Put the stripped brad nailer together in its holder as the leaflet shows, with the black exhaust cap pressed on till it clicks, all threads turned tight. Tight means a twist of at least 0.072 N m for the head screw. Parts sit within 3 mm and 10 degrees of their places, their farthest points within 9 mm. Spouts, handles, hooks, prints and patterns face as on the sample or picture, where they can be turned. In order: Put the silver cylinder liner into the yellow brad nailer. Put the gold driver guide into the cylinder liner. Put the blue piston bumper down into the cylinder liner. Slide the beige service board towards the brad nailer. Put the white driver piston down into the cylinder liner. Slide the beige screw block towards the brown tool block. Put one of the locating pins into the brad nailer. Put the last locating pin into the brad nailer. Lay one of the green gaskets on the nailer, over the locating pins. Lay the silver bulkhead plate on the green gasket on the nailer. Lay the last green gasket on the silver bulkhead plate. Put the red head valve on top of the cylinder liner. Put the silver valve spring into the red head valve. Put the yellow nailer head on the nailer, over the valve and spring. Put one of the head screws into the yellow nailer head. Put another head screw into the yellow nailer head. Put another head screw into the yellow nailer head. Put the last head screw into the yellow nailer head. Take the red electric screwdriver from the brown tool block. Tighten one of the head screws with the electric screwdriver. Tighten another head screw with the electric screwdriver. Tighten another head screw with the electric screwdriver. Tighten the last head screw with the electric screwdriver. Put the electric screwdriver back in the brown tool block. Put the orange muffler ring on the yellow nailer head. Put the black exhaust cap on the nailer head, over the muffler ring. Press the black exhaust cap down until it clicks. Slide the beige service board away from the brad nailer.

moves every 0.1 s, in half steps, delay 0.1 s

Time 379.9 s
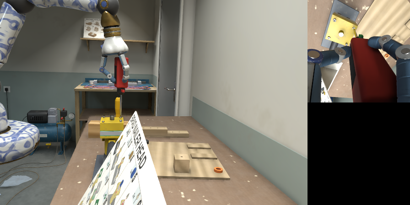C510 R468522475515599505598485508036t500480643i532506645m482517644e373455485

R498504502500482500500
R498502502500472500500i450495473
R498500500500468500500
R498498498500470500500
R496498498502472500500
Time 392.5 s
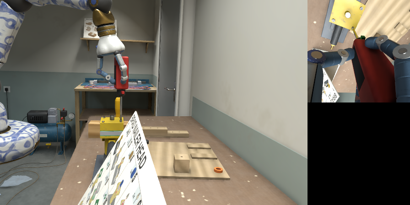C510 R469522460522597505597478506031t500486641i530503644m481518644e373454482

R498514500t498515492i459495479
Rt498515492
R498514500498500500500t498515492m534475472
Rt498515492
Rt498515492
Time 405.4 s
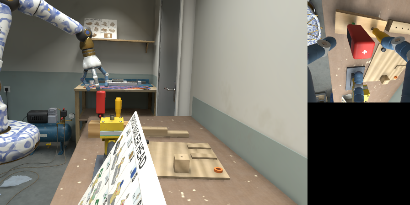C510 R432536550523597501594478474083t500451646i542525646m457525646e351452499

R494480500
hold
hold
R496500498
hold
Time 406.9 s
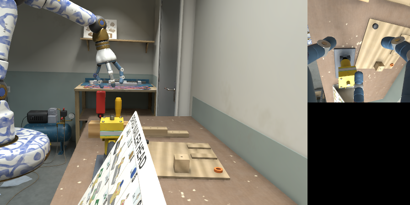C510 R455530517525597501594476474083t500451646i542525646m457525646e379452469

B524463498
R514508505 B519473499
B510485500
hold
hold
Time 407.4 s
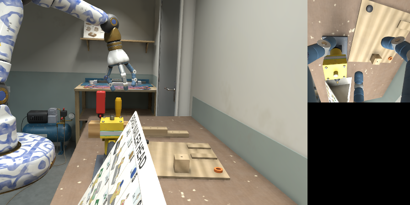C510 R469532506523597500594478473083t500451646i542525646m457525646e390453460

hold
hold
hold
hold
hold
hold
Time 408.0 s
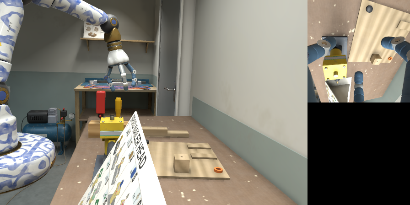C510 R469532507523597500594477473083t500451646i542525646m457525646e390453460

R512498492498496500500t500503500i498498500m503499500
R529498485498490500500t500508500i493496500m507496500
R551508474492474498500t500512500i490494500m510494500
R567524464488458496500t500512500i490494500m510494500
R575534459484446495500t500512500i490494500m510494500
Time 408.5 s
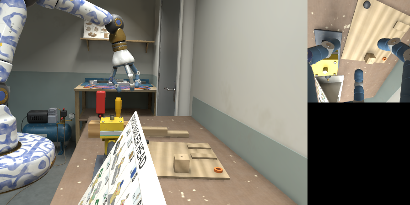C510 R476533503524597499596476487066t500460646i536521646m464521646e392454461

R577538459482440495500t500512500i490494500m510494500
R571538462482440495500t500512500i490494500m510494500
R567538464480438495500t500512500i490494500m510494500
R563536466480440495500t500512500i490494500m510494500
R561534466480438497500t500505500i491495500m509495500
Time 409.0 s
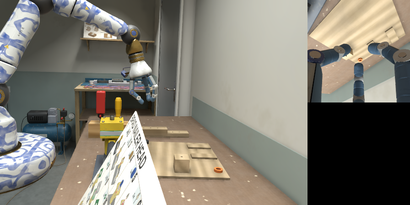C510 R496544492528596498585476546029t500480647i520511647m480512646e407460465

R557534468480440497500t500505500i496498500m504498500
R557532470478440495500t500502500i496498500m504498500
R555530470478440495500t500506498i494497497m506497497
R555530470478440497500t500501500i498499500m502499500
R555532470478440497500t500504499i495497498m505497498
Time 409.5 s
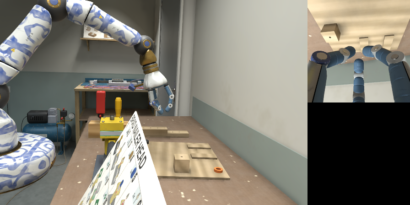C510 R510552485532595496553486584013t500486646i513507646m487508645e416464464

R555532470476440497500t500498501i501501501m499501501
R555530470476440497500
R553530470476442499500e542528491
R553530470476442499500e542530491
R555532472476440499500m499500501
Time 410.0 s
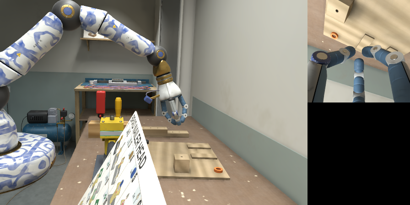C510 R524560477535594494502506600014t500485646i513508646m487508646e428471461

R555532470476442497500
R555532470474442497500
R557532470474442499500
R559534470474442499500
R563538466472442499500
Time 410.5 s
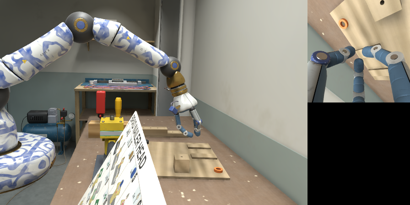C510 R541569468539592492448529580015t500485647i513508646m486508647e443483455

R563538464472442499500
R567540464472442499500
R571544460472442499500
R571550462472446499500
R567554464476452499500
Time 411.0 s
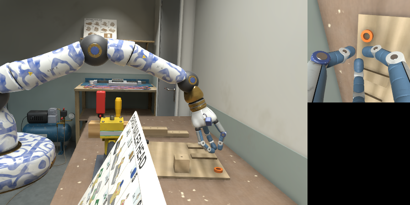C510 R557579460542590491419542540015t500485647i513508646m486508647e453498450

R547548476484470499500
R526538487492486498500
R510520496
hold
R500500500500500500500
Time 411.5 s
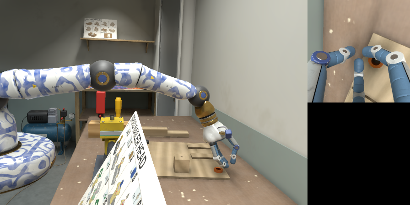C510 R566588455544589490413545520015t500485647i513508646m486508647e459517447

hold
R500500500
hold
R500500500
R500508502
R500518502
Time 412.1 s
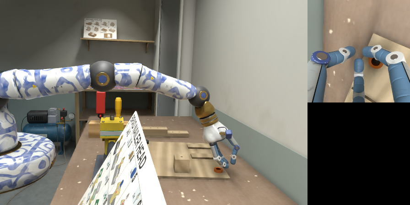C510 R566589455544589490413545520015t500485647i513508646m486508647e459518447

R500524502
R498522500
R490512502500500502500
R482504503500500504500
R470500507502500510500
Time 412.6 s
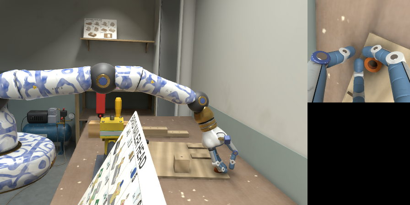C510 R564593456543590490413544520015t500485647i513508646m486508647e460519447

R462498509503500518500
R458498509505500524500
R458500509507500526500
R456500508507500526500
R458500509505500526500
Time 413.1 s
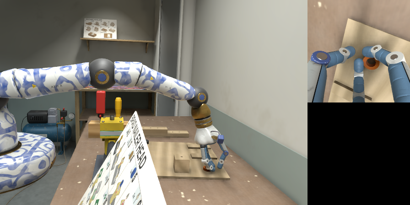C510 R554593458527596494406528521015t500485647i513508646m486508647e459516446

R464500507503500520500
R472502507504500514500
R484498503
hold
hold
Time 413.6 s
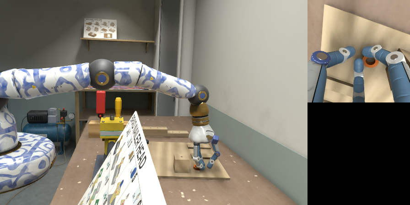C510 R547593460515599497404515521015t500485647i513508646m486508647e459516445

hold
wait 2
R502500500
R504500500
hold
hold
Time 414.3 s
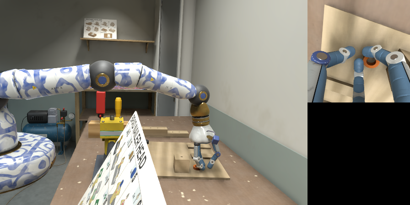C510 R547594459515599496404515522015t500485647i513508646m486508647e459517446

hold
R500484500t500498500i503501501m498501500
R500470500500502500500t500492500i507504501m493504500
R498464500502512502500t500487500i512506500m489507500
R498468500504524502500
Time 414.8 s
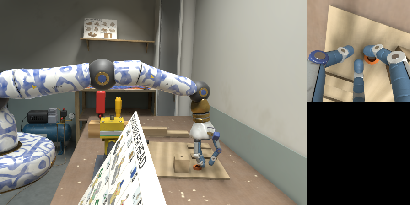C510 R547590460515599496404515523023t500480647i517510647m483510647e459516446

R498474500506542502500
R496480500508558502500i503502500
R496486502510566502500m499500500
R496488502510566502500
R492488502510566502500
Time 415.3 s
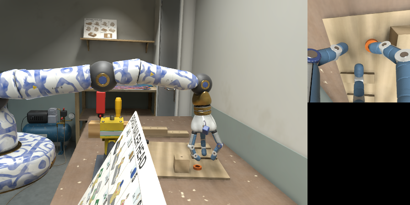C510 R546584460511599497423510563042t500471647i525514646m475515647e459518447

R490492502508566502500
R488496502508564504500
R488502502508564504500
R490506502508566504500
R490506502506566504500
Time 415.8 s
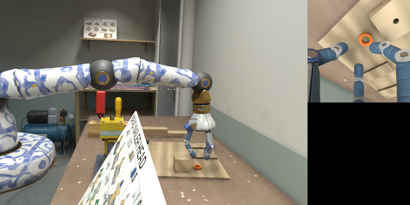C510 R544583460507600499471503596042t500471647i525514646m475514647e459517447

R490512504506566506500
R490514502504562506500
R492522502504542504500
R496526500502518502500
R498518500500504500500
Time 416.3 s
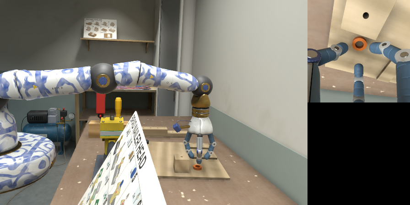C510 R542588461503600500520499598042t500471647i525514646m475514647e460520447

hold
hold
hold
R498510498
R496520498502500500500
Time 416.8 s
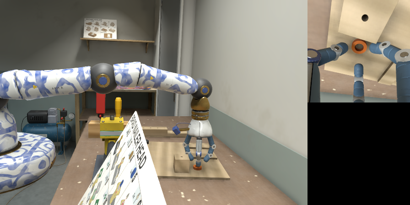C510 R541589461503600500520499598042t500471647i525514646m475514647e460519447

R496524498
R498520500
R500512500
hold
hold
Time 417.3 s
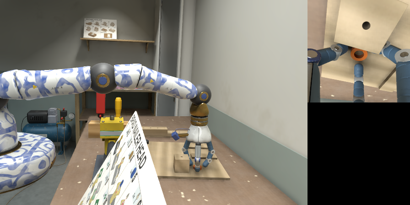C510 R541594461503600501520499598042t500471647i525514646m475514647e460519447

hold
R500502500t500505500i496498500m505497500
hold
R498502500t500505500i496498500m505497500
Rt500505500i496498500m505497500
R500500500t500505500i496498500m505497500
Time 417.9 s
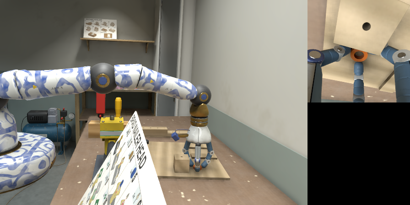C510 R541594461503600501520499598032t500476647i521513646m480512647e460519447

Rt500505500i496498500m505497500
Rt500503500i496497500m503498500
R500498500t500503498i496498498m505497497
R500486500t500506497i492495496m509495495
R498466502t500509496i489494494m512493493
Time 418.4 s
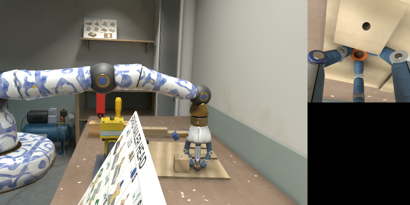C510 R541594461503600501520499598026t500480647i519511647m483510647e460519447

R488436504
R478414509
R457406517m510494495
R437410526i491494496
R419422531
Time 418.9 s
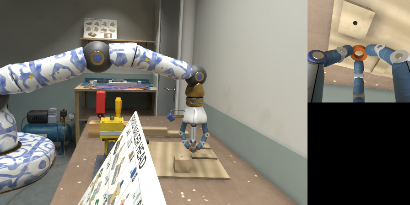C510 R535576463504600501520498598024t500480646i518511646m484509646e455503447

R407436537500500502500e429390514
R401448535e423402513
R395454532
R393456522
R389456514
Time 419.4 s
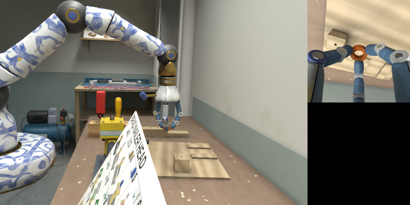C510 R510561472504600501520498598024t500480646i518510646m484510646e436474449

R392456504
R390456496
R390456486
R393460480t500509496m509493495
R397466476
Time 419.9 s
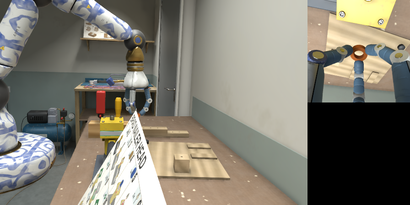C510 R481550471504600501520498598024t500480646i518510646m484510646e412456445

R403474477
R429492484
R458510491
R484512495
hold
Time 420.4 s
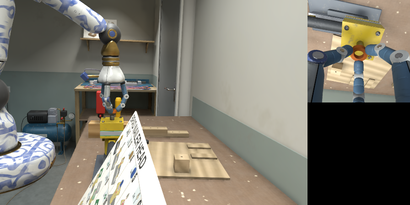C510 R463548467503600501520499598024t500480646i518510646m484509646e393449439

hold
hold
R502508504498500500500
R502512506494500500500
R502512506
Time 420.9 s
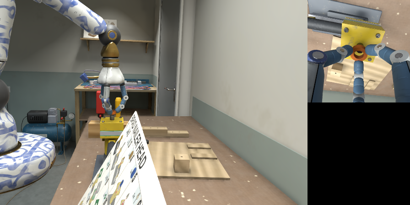C510 R463548467503600499520500598024t500480646i518510646m484509646e393450440

R502508502
hold
R500504500
R500510500
R500516500
